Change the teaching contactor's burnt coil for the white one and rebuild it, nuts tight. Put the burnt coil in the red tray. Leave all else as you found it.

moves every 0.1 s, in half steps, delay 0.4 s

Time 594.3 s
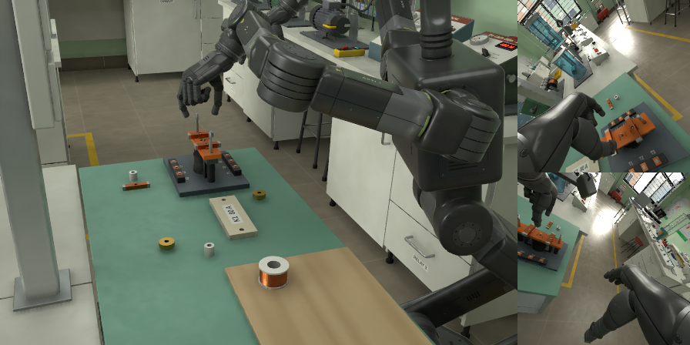C525 R504583606500600500400500500096t515488623i521606624m504606625r487607622l472604602e590535657 L469598543499600500594501533033t515486624i515420625m507457574r490459566l478461560e514559475

L503514500
L503534500
L503558497
L501574496
L503566497
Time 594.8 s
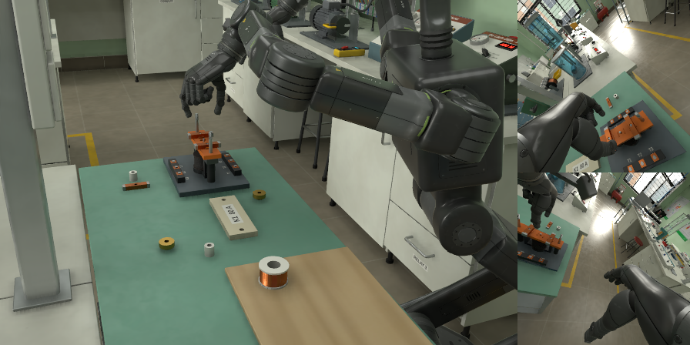C525 R504583606500600500400500500096t515488623i521606624m504606625r487607622l472604602e590535657 L470599544499600500594501533033t515486624i515420625m507457574r490459566l478461560e514560475

L501546498t500497500i500503500
L501524498t500491500i500508500
L503510497t500488500i500512500
L503502497t500496500i500505500
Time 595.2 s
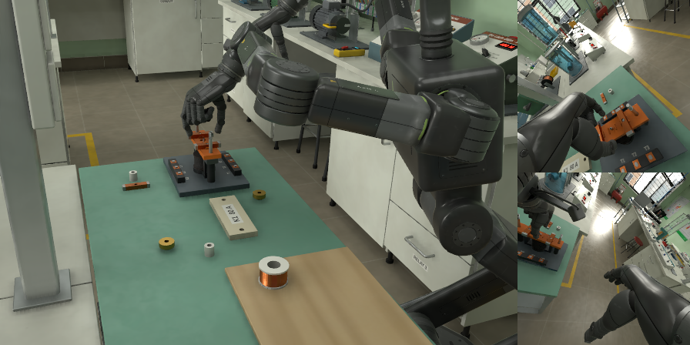C525 R504583606500600500400500500096t515488623i521606624m504606625r487607622l472604602e590535657 L470613543499600500594501533033t515486624i515420625m507457574r490459566l478461560e512568474

Lt500496499i500505499m500500499r500500499
Lt501489498i502512497m500500497r500500497l501500497
L501498498t501483496i502518495
Li502517496m500500497r500500497
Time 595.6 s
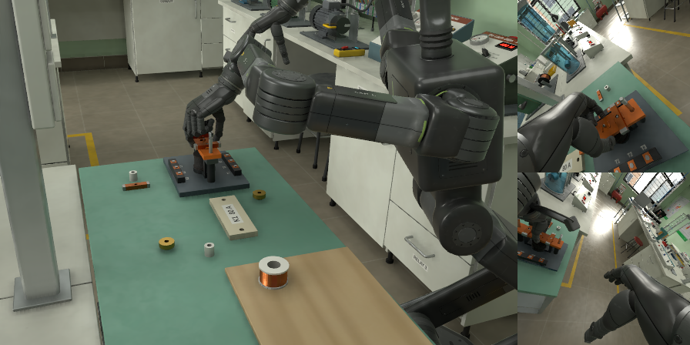C525 R504583606500600500400500500096t515488623i521606624m504606625r487607622l472604602e590535657 L470616543499600500594501533023t515479624i515427626m507457574r490459566l478461560e512570474

Lt501481496i502518496m500500497r499500497l501500497
Lt501482496m500500497
Lm500500497r500500497
Lm500500497r500499497l500500498
L501492498e502490501
L501482498m500500497r500499497l500499498
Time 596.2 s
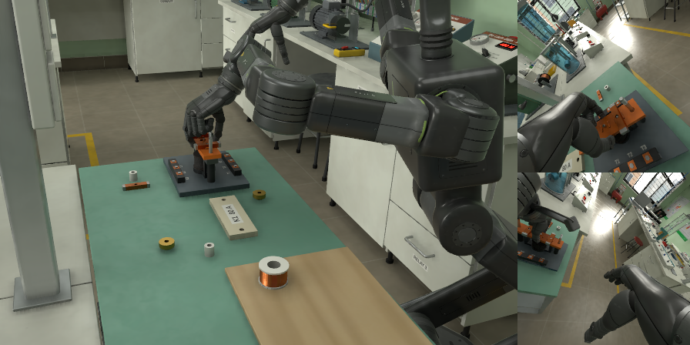C525 R504583606500600500400500500096t515488623i521606624m504606625r487607622l472604602e590535657 L470616543499600500594501533021t515478624i515429625m507456570r490460562l479461556e512570474

L503466500
L504450498
L503438497m500499498r499499499l500499499
L503436497
